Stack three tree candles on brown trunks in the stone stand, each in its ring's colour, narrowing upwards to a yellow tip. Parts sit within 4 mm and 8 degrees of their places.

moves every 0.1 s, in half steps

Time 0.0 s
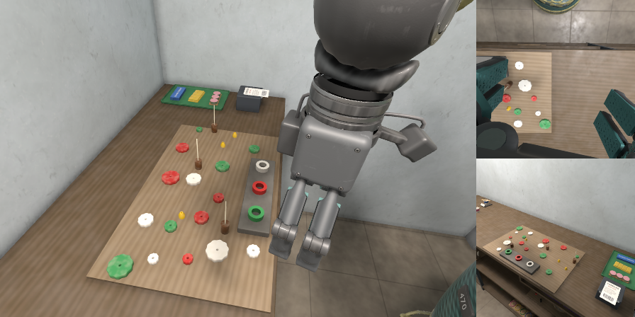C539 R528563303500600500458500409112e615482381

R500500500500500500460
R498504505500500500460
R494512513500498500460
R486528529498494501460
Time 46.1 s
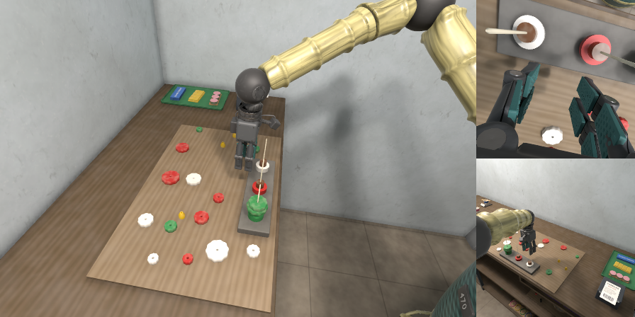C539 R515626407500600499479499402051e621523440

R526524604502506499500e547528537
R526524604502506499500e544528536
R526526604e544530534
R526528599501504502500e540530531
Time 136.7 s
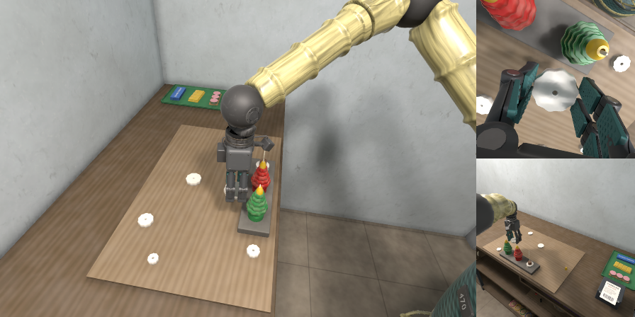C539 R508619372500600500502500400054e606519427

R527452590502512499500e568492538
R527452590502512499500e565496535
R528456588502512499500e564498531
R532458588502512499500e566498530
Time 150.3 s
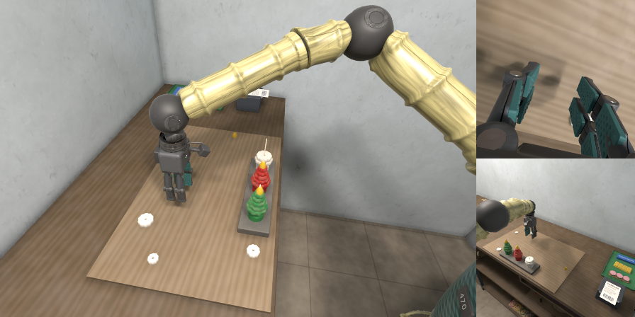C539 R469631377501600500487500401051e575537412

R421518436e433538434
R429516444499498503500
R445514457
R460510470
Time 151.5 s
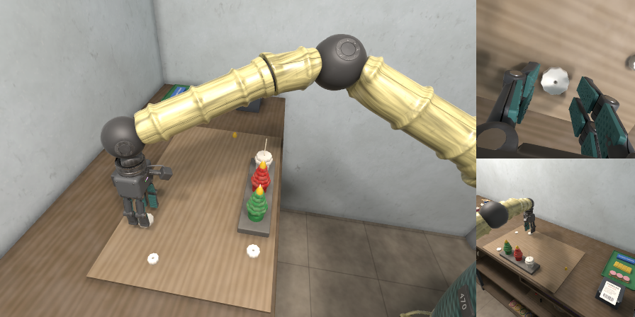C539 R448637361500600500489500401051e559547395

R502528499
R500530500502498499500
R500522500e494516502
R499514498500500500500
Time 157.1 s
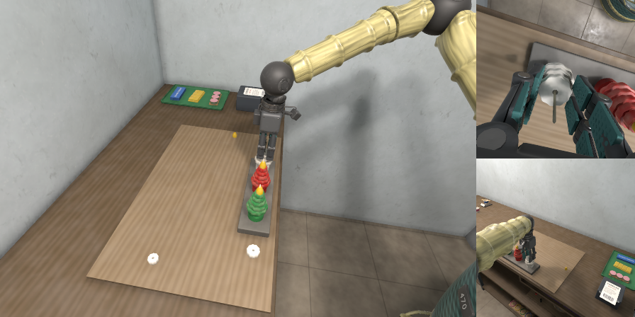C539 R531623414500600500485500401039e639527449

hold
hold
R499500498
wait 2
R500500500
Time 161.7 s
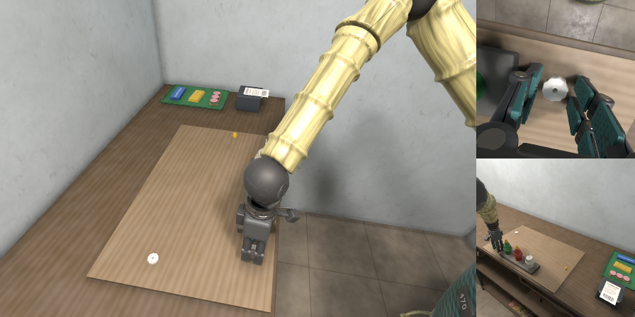C539 R521643340500600500475500403043e590513407

R500506500e497506503
R500502500e500504504
Re501502502
R500500500500500500483
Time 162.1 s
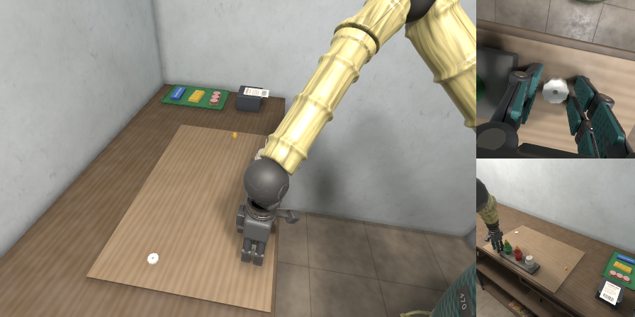C539 R521643341500600500475500403043e589514407

hold
hold
hold
hold
R500500500500500500492
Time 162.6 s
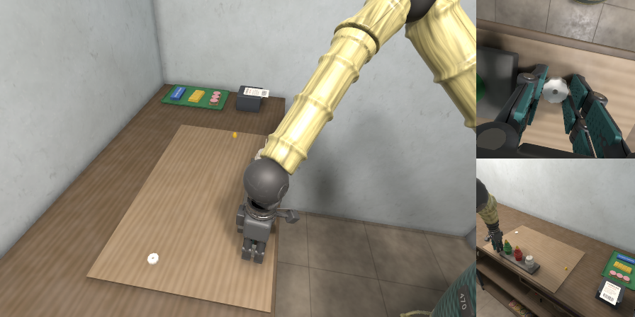C539 R521643341500600500475500403031e590514407

hold
hold
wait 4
R500490500
R500474500
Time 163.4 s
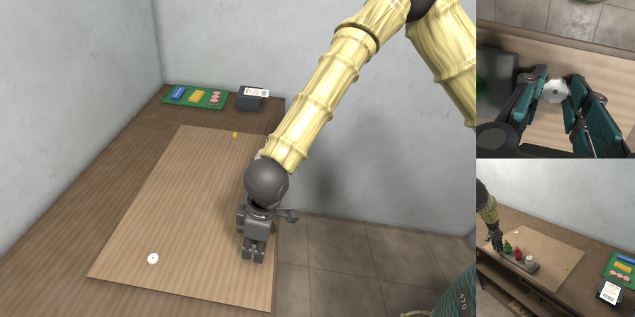C539 R521643341500600500475500403031e590513407

R502448499e524482508
R502426499500498500500e537476511
R501408504e546472514
R502400510500498500500e550472517
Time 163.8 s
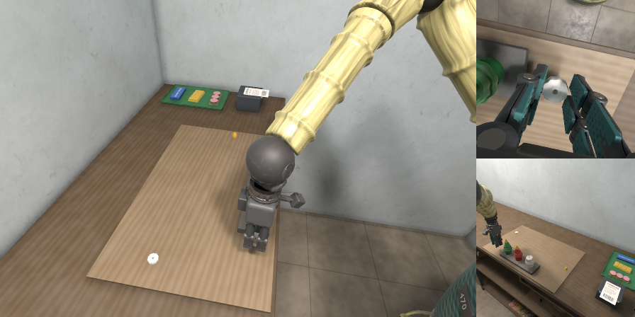C539 R521628341500600500476500403031e598508410

R502398521500496500500e553474520
R504406533e557480525
R507422551500496500500e558490533
R508440570e557498542
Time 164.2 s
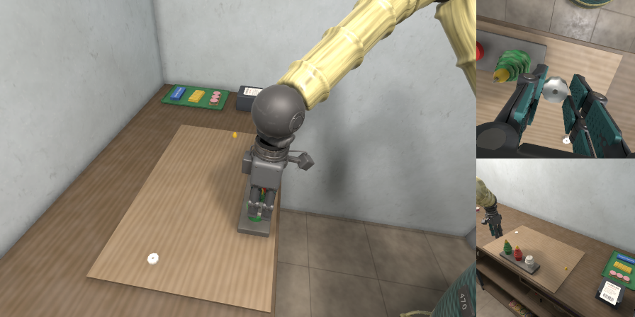C539 R522608348499600500479500402031e610504416

R510466586501498497500e554510550
R512488596501496497500e551520553
R512500603502496499500e552526555
R514502602e553526552
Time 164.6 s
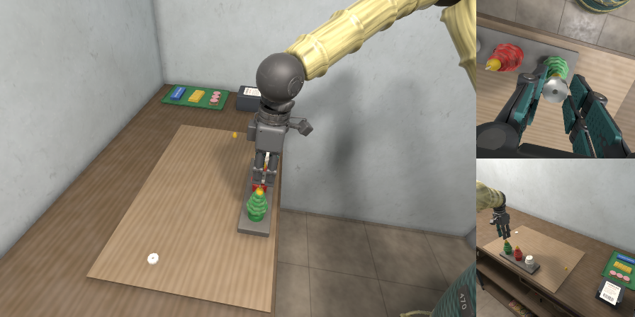C539 R524603368500600499481500402031e622508427

R514504602502498499500e551526549
R512504603502496499500e551528547
R512506603e547528544
R513506600e546528540
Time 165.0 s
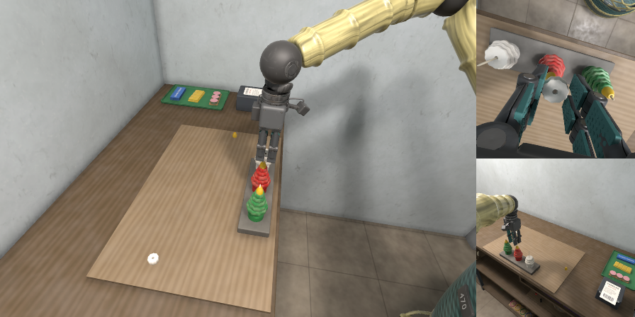C539 R527604391500600499483499401031e633514438

R512504596503498501500e544528536
R511504588e540526530
R510504569502498499500e530520522
R506502549
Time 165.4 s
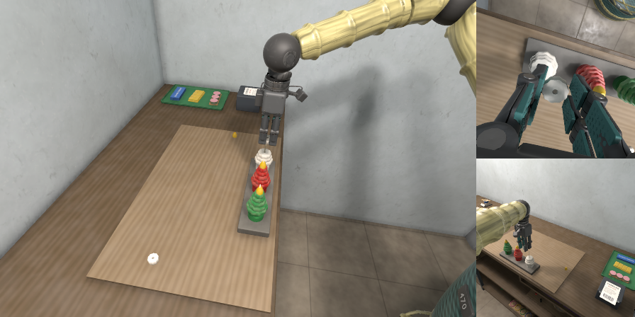C539 R530605410500600500484500401031e642520445

R503500529
R501500514
R500500506
hold
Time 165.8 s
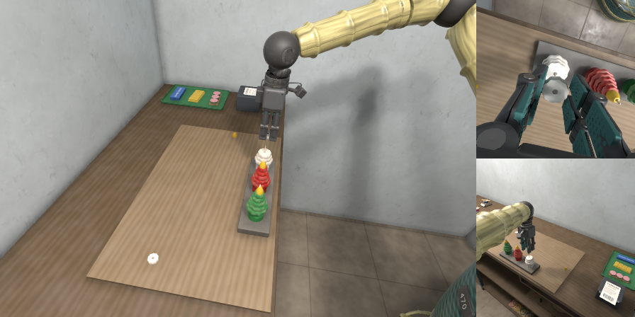C539 R531606414500600500485500401031e643521446

hold
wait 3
R501498497
hold
R499498498
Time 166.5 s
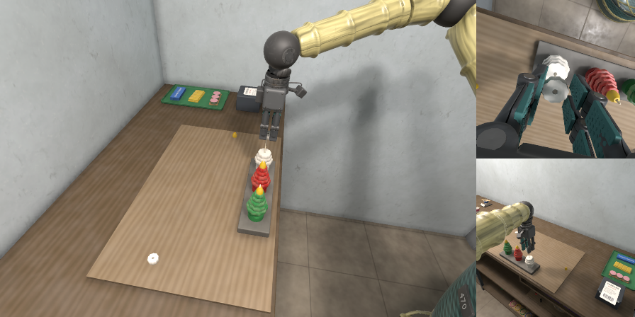C539 R531606414500600500485500401031e643521446

hold
hold
R499506498
R501514497
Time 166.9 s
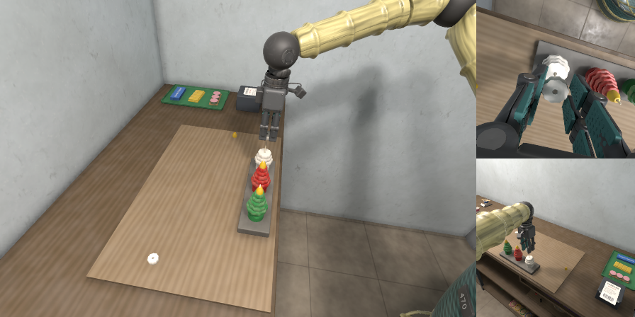C539 R530606414500600500485500401031e643521446

R500524500
R500530500
R499540498e494518511
R501546497
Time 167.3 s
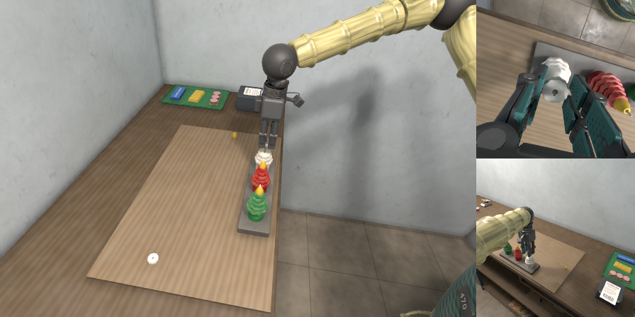C539 R531614414500600500485500401031e641523447

R500542500
R500530500
R501520497
R499512498
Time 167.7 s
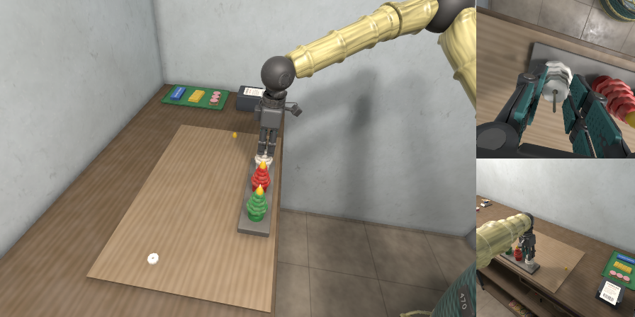C539 R531620414500600500485500401031e640525448

hold
R500502500
hold
hold
R500500500
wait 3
R499500498500500500512
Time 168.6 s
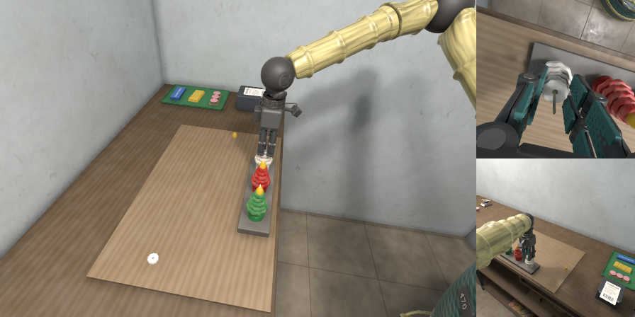C539 R531620414500600500485500401031e640526448

hold
hold
hold
R500494500
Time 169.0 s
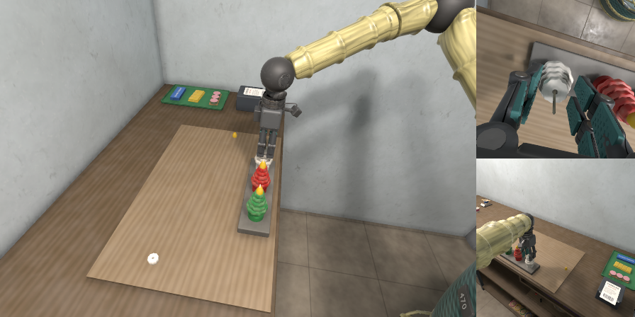C539 R530621414500600500485500401043e639526448

R498484501
R489476500
R468472502
R450476498500500500491
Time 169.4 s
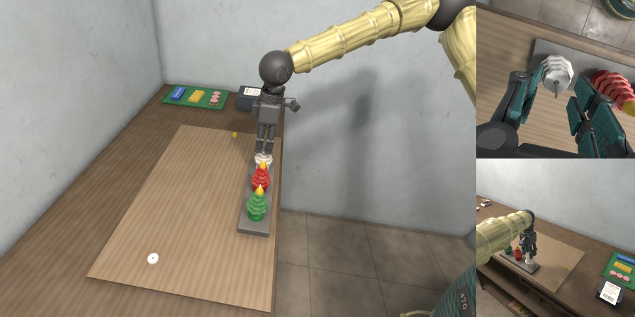C539 R527616415500600500484500401043e638524446

R439490481e444496479
R435502459e432498475
R432512436e420496465
R433516421e417492457
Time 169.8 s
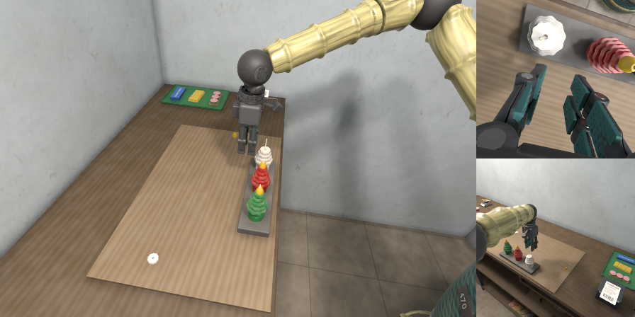C539 R515615409500600500484500401034e623523440

R436520413e418496455
R440522412e419498452
R440524414e421502452
R439524415e422506449
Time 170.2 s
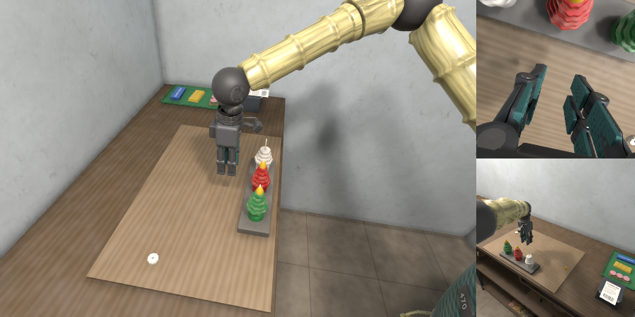C539 R500621389501600500485501401034e605522430

R440524414e423508446
R440524414e427510445
R440522414e428514442
R440522414e429516440
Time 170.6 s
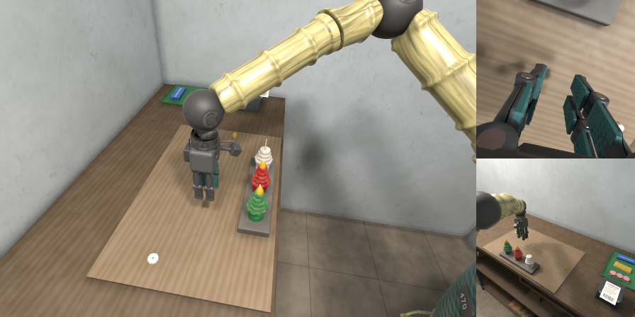C539 R487626370500600500485501401034e588525417

R440522414e431520439
R440522414e432522436
R440524414498502501500e435526433
R441522416e440528434
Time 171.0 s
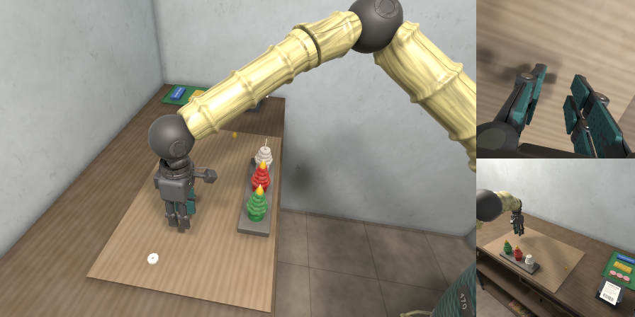C539 R473631351501600500484500401034e573530403

R444522419e442530435
R449518430e451526440
R462516446e464522452
R475510463e477516468
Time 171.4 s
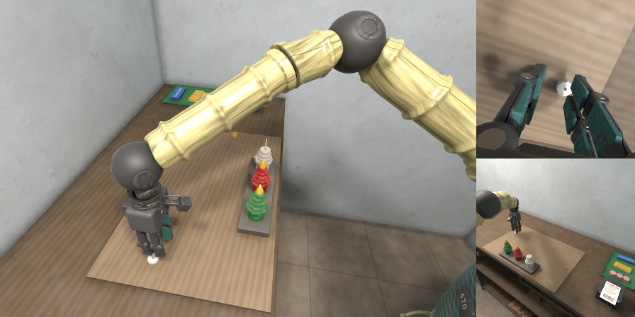C539 R463635336501600500484500401034e562536389

R485504478e486510482
R491502488
hold
R500500500
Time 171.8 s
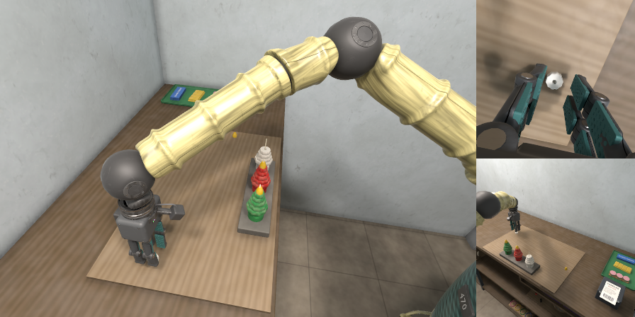C539 R460636333500600500484500401034e559537387

hold
hold
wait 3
R501500502
hold
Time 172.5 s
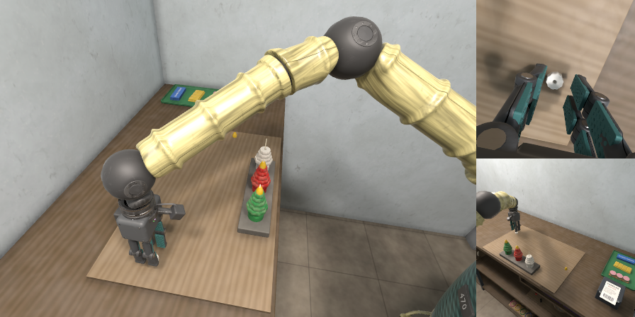C539 R460636333500600500484500401034e560537387

hold
hold
R500508500
R500520500
R502528499
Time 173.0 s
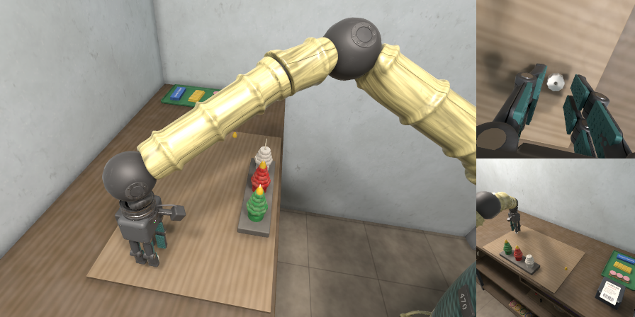C539 R460638333500600500484500401034e559538387

R502530499
R502524499
R500514500
R500506500
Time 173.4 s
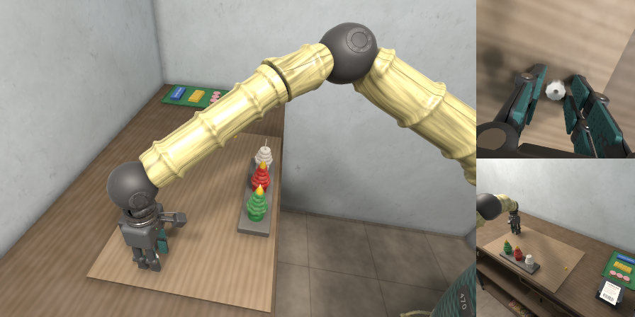C539 R461643333500600500484500401034e558540387

hold
R500500500500500500484
hold
hold
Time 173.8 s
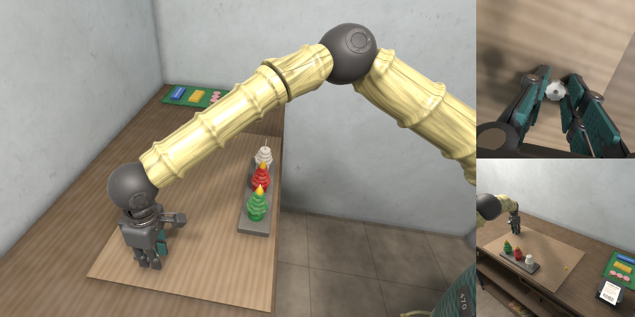C539 R461643333500600500484500401024e558540387

hold
hold
R499498498500500500491
hold
hold
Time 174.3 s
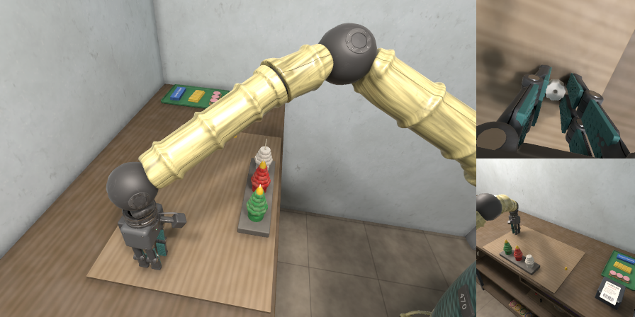C539 R460643333500600500484500401024e558540386

hold
R501488502e504496505
R504472505e510488509
R519458521e524472523
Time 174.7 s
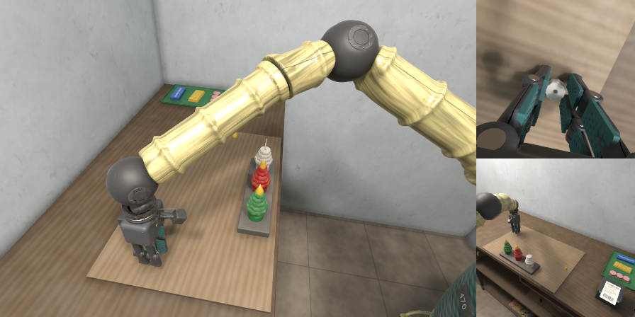C539 R461639334500600500484500401024e559539387

R537450539e539462540
R555450562500500500500e556456560
R566456575e566456569
R569462582e572460573
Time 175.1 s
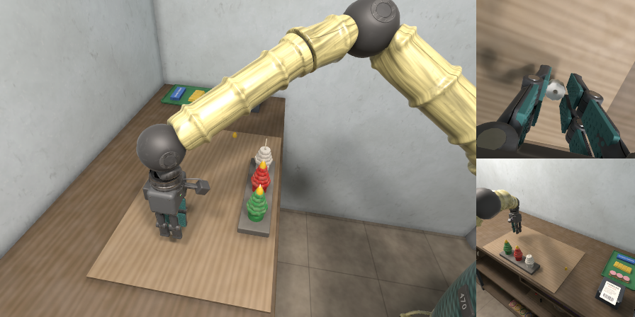C539 R473629348499600500484500401024e570530399

R571464582e573466570
R571466582e574470568
R571466582e578472566
R569466583e579476564
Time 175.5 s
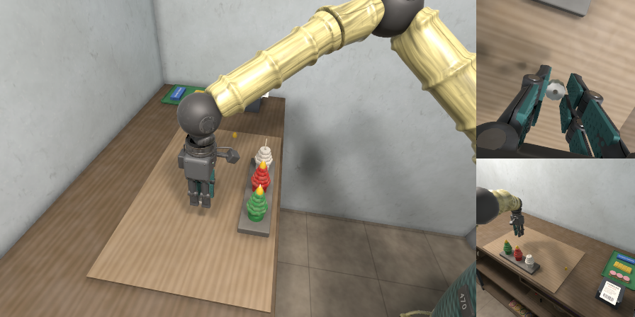C539 R488622365499600500484499401024e587522414

R569466583502498499500e582480560
R571464582e585482559
R571464582e587486556
R569464583e588490554
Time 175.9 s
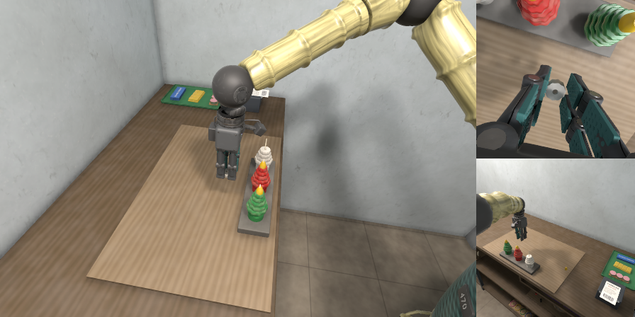C539 R503614383499600500485500401024e606518427

R570466584e589496551
R572466584e592498548
R571468582e591502546
R568470581e588508543
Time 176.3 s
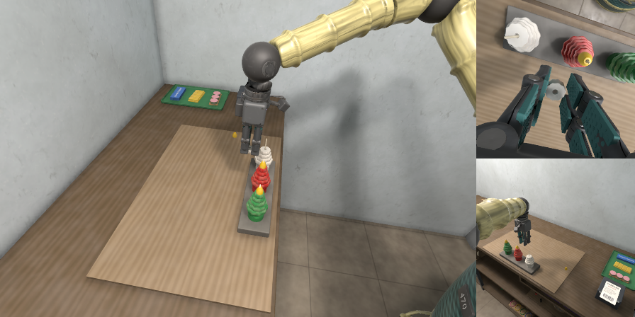C539 R519607401499600500485500401024e626518438

R564476576e584512538
R553486563e567512529
R542496546e547512520
R524502529
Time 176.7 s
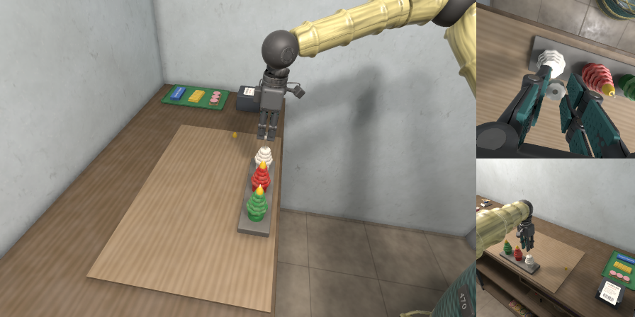C539 R529605413499600500485500401024e642521445

R513504516
hold
hold
R499500498
hold
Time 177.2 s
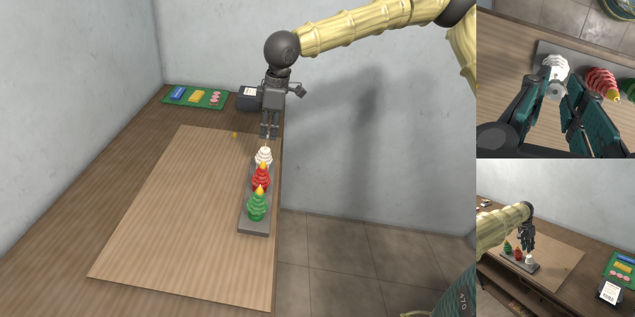C539 R530606414500600500485500401024e643521446

R500500500
hold
R500504500
R502512499
R501522497
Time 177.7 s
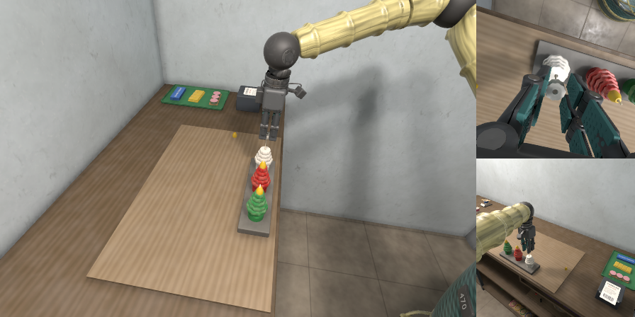C539 R530606415500600500485500401024e643522446

R501532497
R499538498
R500538500e488516509
R500532500
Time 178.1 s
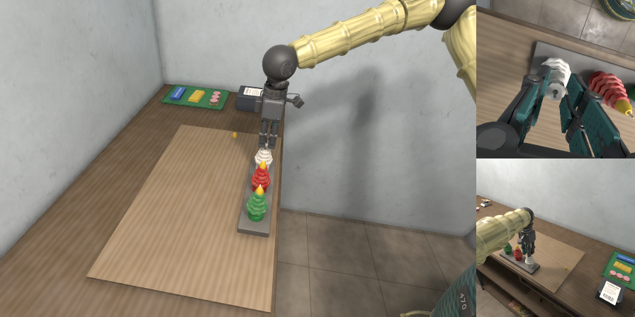C539 R531614414500600500485500401024e641524447

R500522500500498500500
R501512497
R501504497500500500500
hold
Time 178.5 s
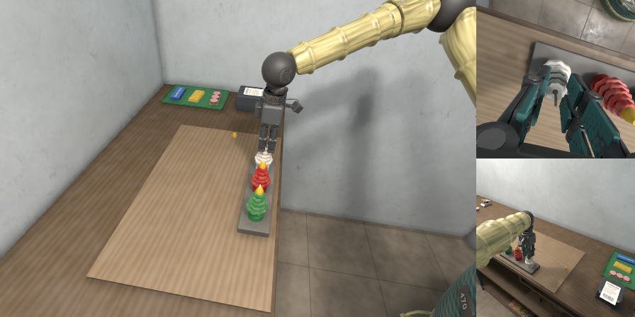C539 R531618414500600500485500401024e641525448

hold
R500500500500500500512
hold
R499500498
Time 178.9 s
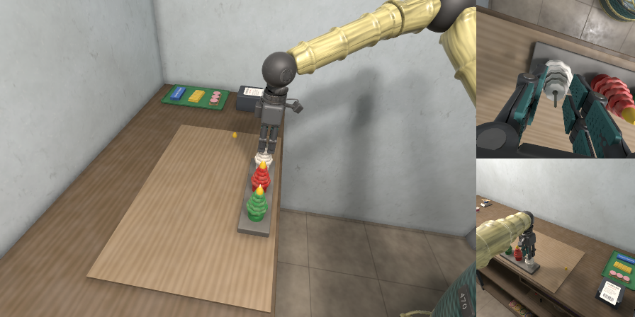C539 R531618415500600500485500401036e641525448

hold
R499498498
R497488499
R490476502
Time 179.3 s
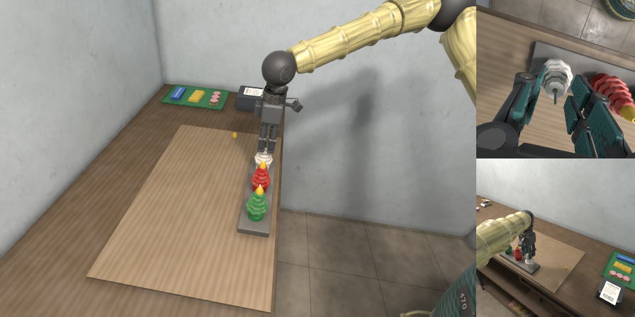C539 R530616415500600500485500401036e641525448

R465468505
R441470508500500500493e455496483
R432482518e447504486
R438496533e451510491
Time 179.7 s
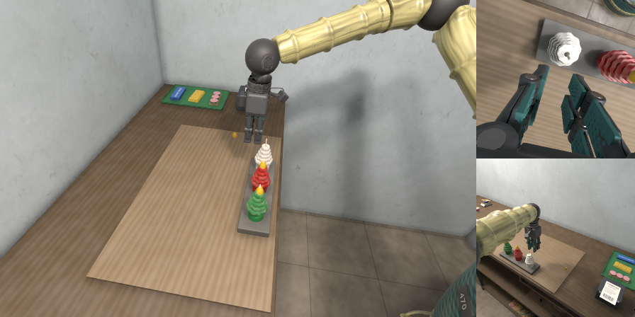C539 R518611418500600500485500401029e633524445

R454516557e464520501
R463534581e475534512
R473548596e484542519
R483552599e491542521
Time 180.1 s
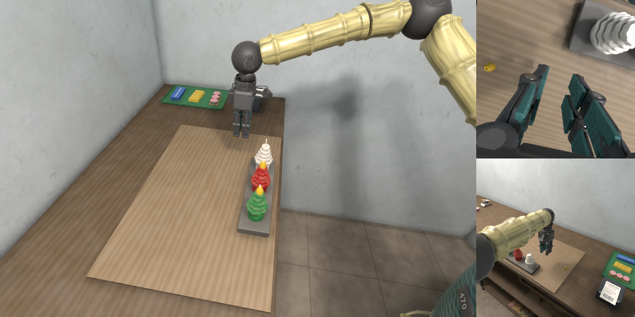C539 R511619436500600499485499401029e627530447

R489552597e491542521
R489552597e488542520
R489552597e485542517
R489550592e484542515
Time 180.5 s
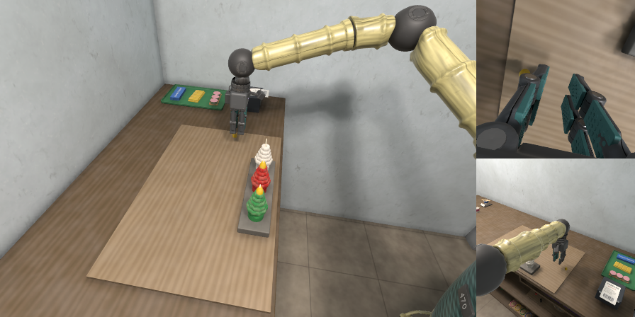C539 R508630456500600499485499401029e624539451

R492540572e487532510
R494528552e488524507
R495516532e493516505
R498508518e494508502
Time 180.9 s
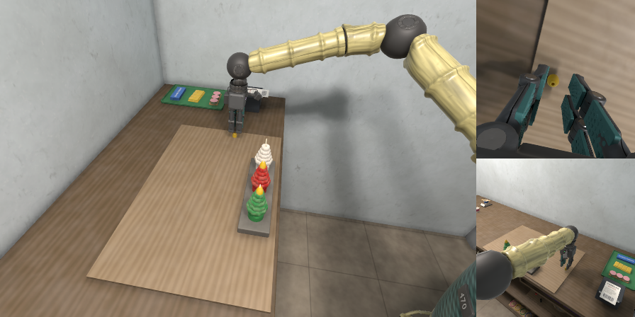C539 R507635466500600499485499401029e622545452

R501504508e496504501
R501500502502500499500e500502500
hold
hold
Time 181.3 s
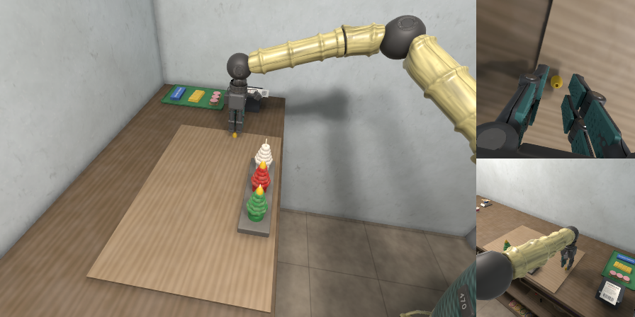C539 R507636468500600500485500401029e621546452

hold
hold
R499498498
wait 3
R499510496
R498520494
R499528496
